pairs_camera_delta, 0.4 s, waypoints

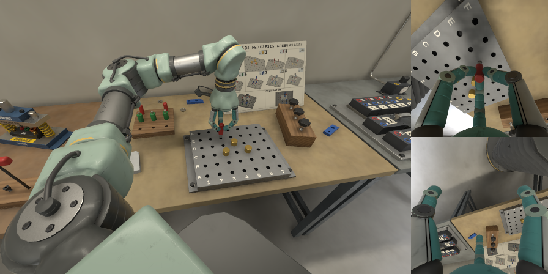R 389 67 197, 0 73 68, -75 -45 48, 142, tips 0 -82 147, 71 41 147, -71 41 147. L 59 -39 597, 0 73 68, -12 -68 72, 13, tips 0 15 146, 13 -7 146, -12 -7 145. Base. Head 41 43. Camera 469, 0 -73 -68

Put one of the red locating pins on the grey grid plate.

R: position x=+0 y=+0 z=+0 rotation rx=+0.1 ry=+0.0 rz=+0.0 | L: position x=+1 y=+2 z=+1 rotation rx=+0.0 ry=+0.1 rz=+0.0 grip=-13 thumb thumb_x=+0 thumb_y=-6 thumb_z=-3 index index_x=-9 index_y=+6 index_z=-5 middle middle_x=+7 middle_y=+4 middle_z=-4 | base forward=+0 left=+0 turn_left=+0.0
